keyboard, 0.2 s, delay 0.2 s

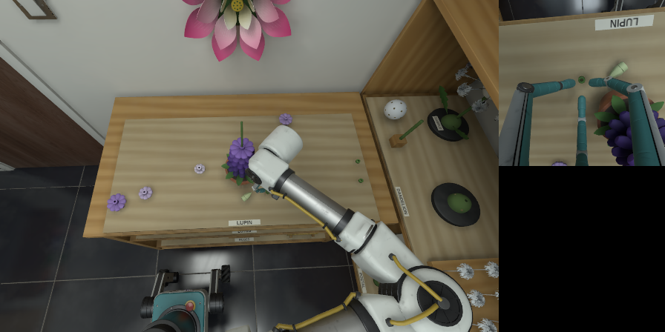R 83 760 258, 0 100 0, -85 0 52, 29, tips 0 -20 199, 18 11 199, -18 11 199. Base. Camera 1587, 2 91 40, 100 -2 0

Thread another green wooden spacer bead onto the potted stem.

> f4 x6 thumb 0 1 -1 index 1 0 0 middle 0 -1 0
